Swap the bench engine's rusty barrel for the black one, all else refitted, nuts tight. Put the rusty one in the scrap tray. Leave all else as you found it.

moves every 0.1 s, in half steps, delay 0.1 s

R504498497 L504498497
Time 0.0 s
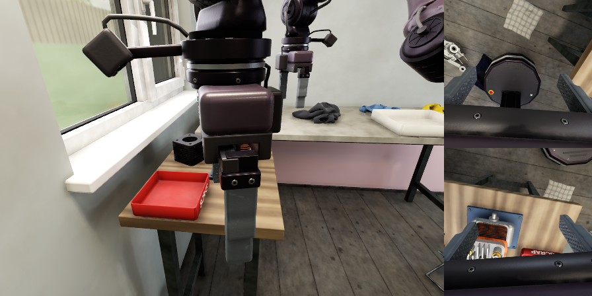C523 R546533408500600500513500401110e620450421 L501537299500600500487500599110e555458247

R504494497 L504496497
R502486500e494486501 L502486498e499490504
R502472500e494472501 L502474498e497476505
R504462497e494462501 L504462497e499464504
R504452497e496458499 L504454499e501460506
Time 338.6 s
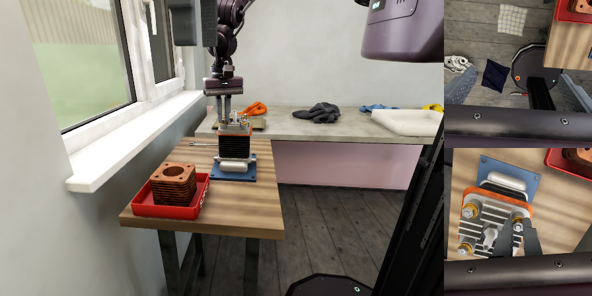C523 R500549421500600500403500475012e542439468 L494497323500600500514500599110e542416267

R502500500500586500500
R502500500500602500500
R502500500500606500500
R502500500500606500500
R502500500500606500500
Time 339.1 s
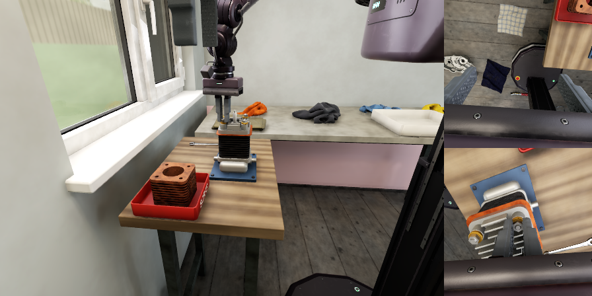C523 R500549421500600500423500564012e543446471 L494497323500600500514500599110e542416267

R502500500500606500500
R502500500500606500500
R504500499500606500500e501514504
R504500499500606500500
R504500499500606500500
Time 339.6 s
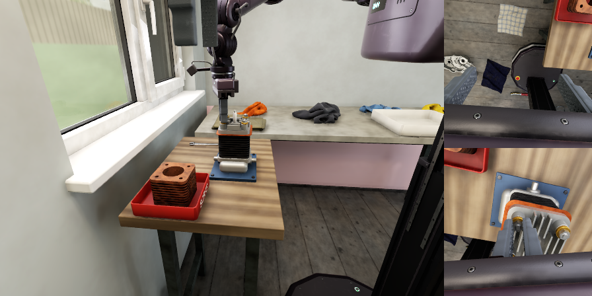C523 R500549421500600500503500600012e544451473 L494497323500600500514500599110e542416267

R504500499500606500500e501514504
R504500499500606500500e498498498
R502500500500606500500
R502500500500606500500e498510498
R502500500500606500500e498496498
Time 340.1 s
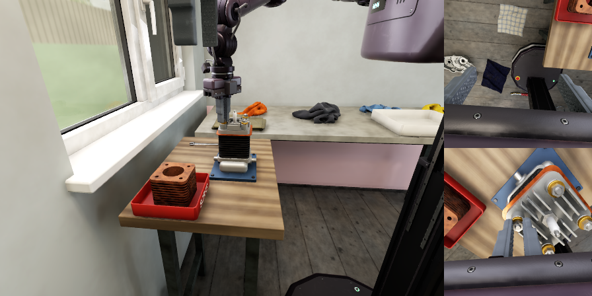C523 R500549421500600500586500550012e544453474 L494497323500600500514500599110e542416267

R502500500500606500500
R502500500500606500500e498498498
R502500500500608500500e498496498
R502500500500608500500
R502500500500606500500e498504498
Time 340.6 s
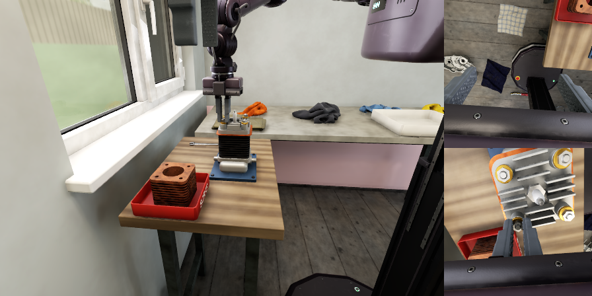C523 R500549421500600500588500453012e544454474 L494497323500600500514500599110e542416267

R502500500500606500500e495496493
R502500500500606500500
R502500500500600500500
R502500500500562500500e498508500
R502500500500522500500
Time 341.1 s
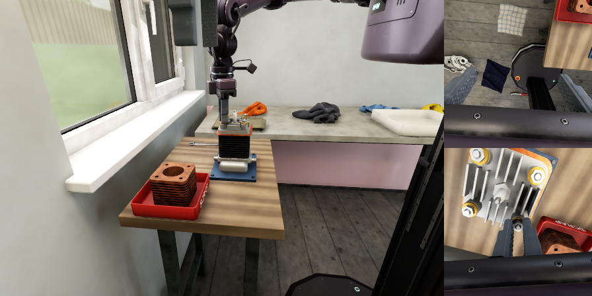C523 R500549421500600500514500401012e544455474 L494497323500600500514500599110e542416267

hold
hold
R502500500500502500510
hold
hold
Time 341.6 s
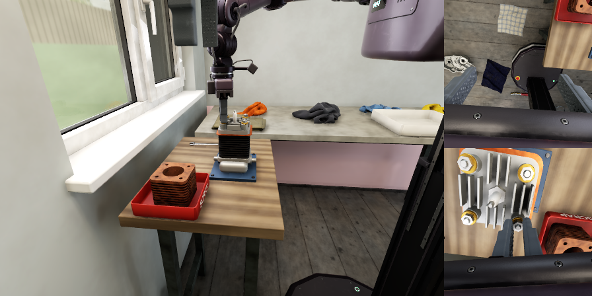C523 R500549421500600500510500401013e544455474 L494497323500600500514500599110e542416267

hold
R502498500500500500508
R502486502e500482498
R503472504500498502500e502470498
R498462512500482500500e507468503
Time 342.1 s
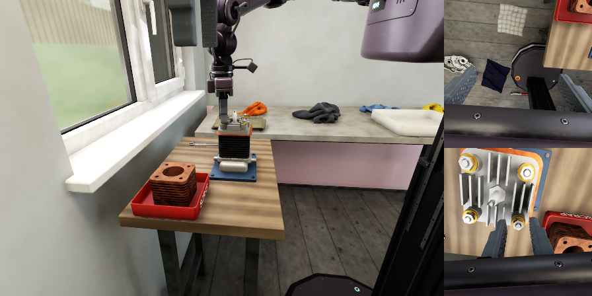C523 R500547421500600500511500401030e545451474 L494497323500600500514500599110e542416267

R488460528500460500500e511476508
R479478548500434500500e512492510
R472502563500414500500e509496509
R469518572500406500500e507494505
R469526572500402500500e502498502
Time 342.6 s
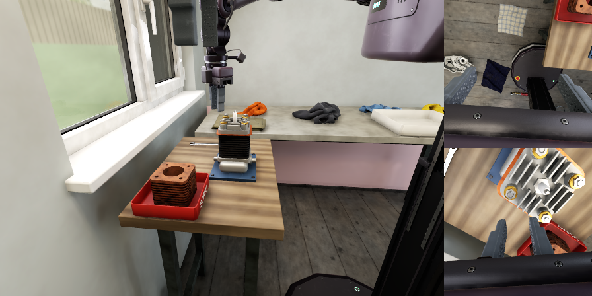C523 R493544435500600500569500427030e548447477 L494497323500600500514500599110e542416267

R471532570500402500500e493500493
R471538570500402502500e491502491
R469540570500402502500
R469544570500402502500e482524487
R468546568500402502500e482536489
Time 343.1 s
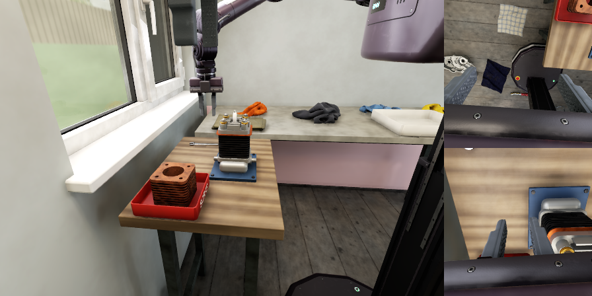C523 R484555455500600499599500512030e546449476 L494497323500600500514500599110e542416267

R471550570500402502500e479540483
R471552570500402502500e476544477
R471552570502402502500e474556474
R470554566502404502500e470570464
R474560563500410502500e464576451
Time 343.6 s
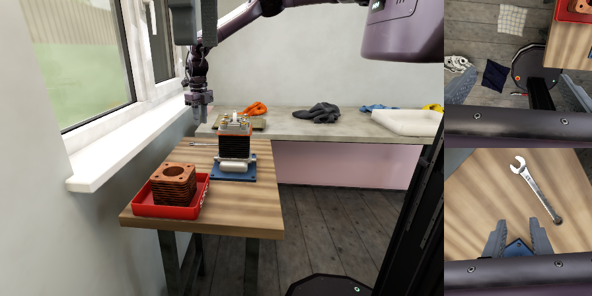C523 R474572476500600500543500590030e541463470 L494497323500600500514500599110e542416266

R481554548500430500500e470570442
R487538530500454502500e476556449
R494518513500476502500e486536466
hold
hold
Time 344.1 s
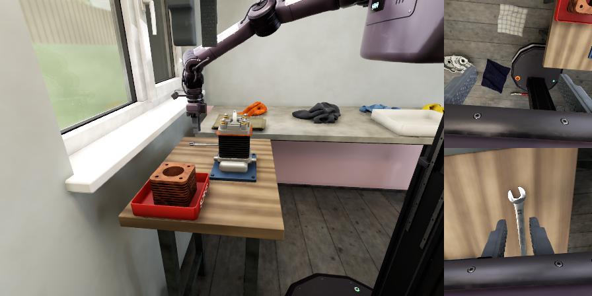C523 R471579482500600499514500599030e536474461 L494497323500600500514500599110e542416266

hold
hold
R504498499
R516504497
R534512495
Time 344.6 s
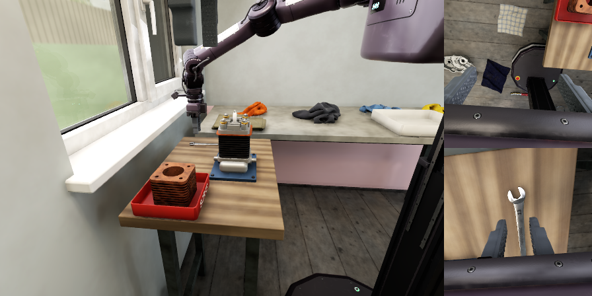C523 R472580482500600500514500599030e537474463 L494497323500600500514500599110e542416267

R542524495e523510529
R542540495
R534548497
R516542497
R504532497
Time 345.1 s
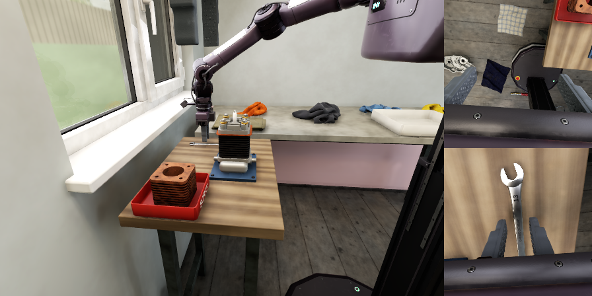C523 R480591482500600500515500599030e541478467 L494497323500600500514500599110e542416267

R501522496
R504510497
R506502499
hold
R504498499500500500470
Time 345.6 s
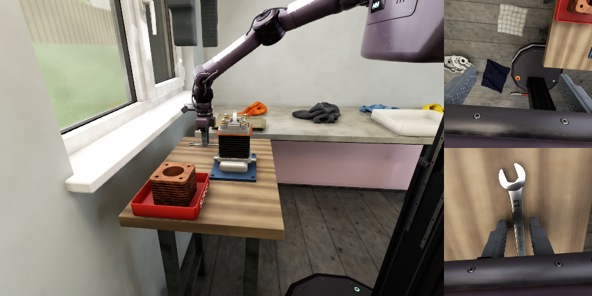C523 R480594481500600500514500599030e541481465 L494497323500600500514500599110e542416266

hold
hold
hold
hold
hold
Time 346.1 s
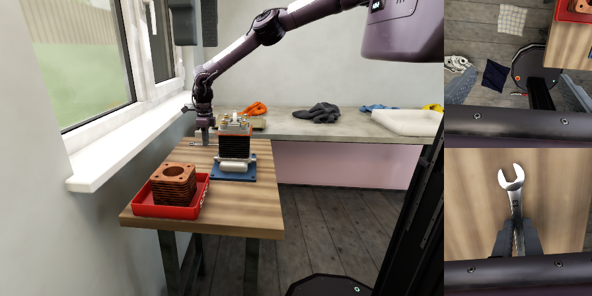C523 R479594481500600500514500599013e541481465 L494497323500600500514500599110e542416267

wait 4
R506498497
hold
hold
hold
R506490499
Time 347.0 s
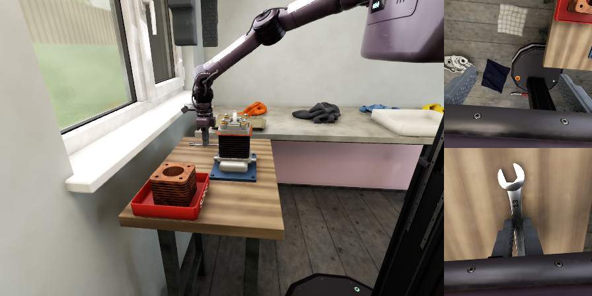C523 R480594481500600500514500599013e541481465 L494497323500600500514500599110e542416266

R508478499500498500500
R513452494500490500500
R526428486500482500500
R543414475500470500500
R557412467500460500500
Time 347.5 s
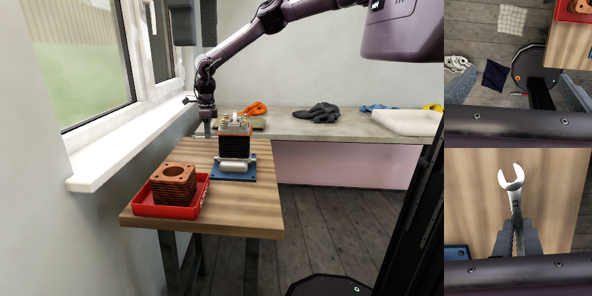C523 R485580478500600500500500600013e548468478 L494497323500600500514500599110e542416266

R567414461500452500500
R569418461500448498500
R570422458500446498500
R574424456500444498500
R576428455500442498500
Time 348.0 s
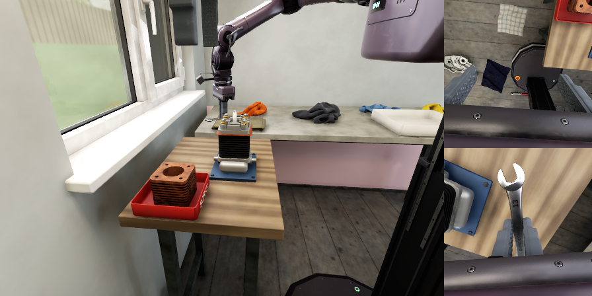C523 R503557468499600500453499588013e566454490 L494497323500600500514500599110e542416267

R578430455500440498500
R580436453500440498500e549482516
R578446453500440498500e545486513
R565468463500452498500e532492507
R547494474500466498500e515502504
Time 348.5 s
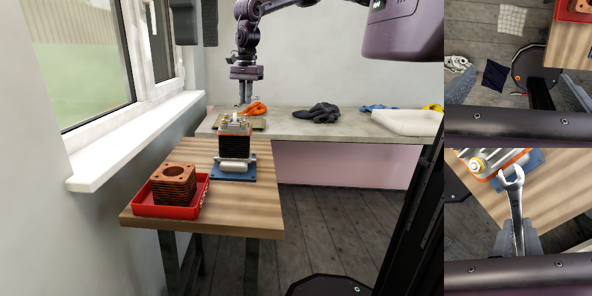C523 R524542455499600500413499549013e581450495 L494497323500600500514500599110e542416267

R524516486500482498500
R507530495
R502530500
R502522498
R503510495
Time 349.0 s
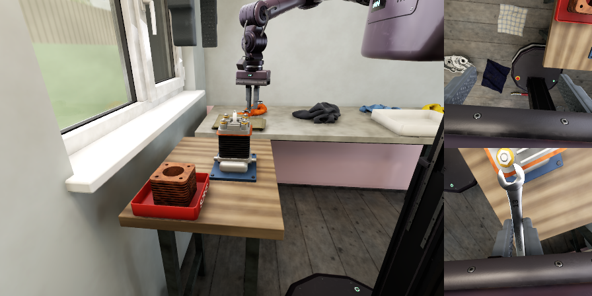C523 R526549454500600500411500545013e581452495 L494497323500600500514500599110e541416267

R501500492
R500498490
R500498490
R502498488
R504500485500498500500
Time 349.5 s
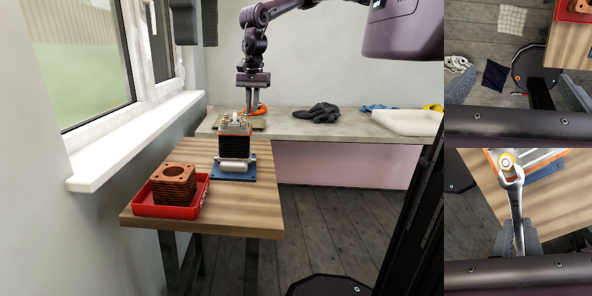C523 R525549452500600500411500545013e579452495 L494497324500600500514500599110e541416267

R504500489
R504498489
hold
hold
hold
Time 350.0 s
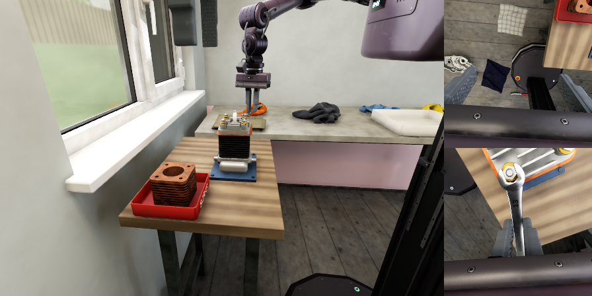C523 R525549451499600500411499545013e578452495 L494497323500600500514500599110e542416267

R505500493500502498500
R508500489500506498500
R514498486500518500500
R520498485500530500500
R523498482500534500500
R523498480500536500500
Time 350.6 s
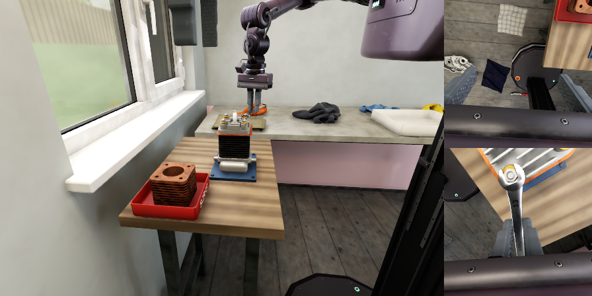C523 R527549449500600501420499560013e577452495 L494497324500600500514500599110e542416267

R523498478498538498500
R523498476498538498500e493496497
R520498474498538500500
R520498473498538500500
R517498469498538498500
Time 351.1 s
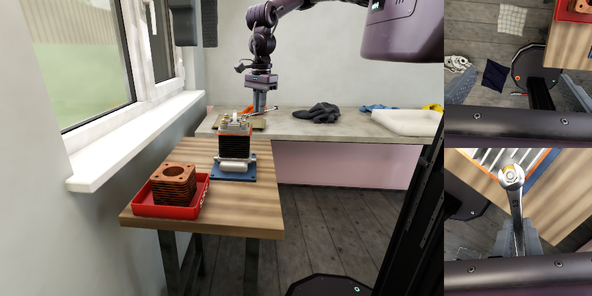C523 R532549444499600501450499586013e577452494 L494497324500600500514500599110e542416267

R517498467498538498500
R515498467498538498500
R513498466496538499500
R510498464496538499500
R508498462496538499500
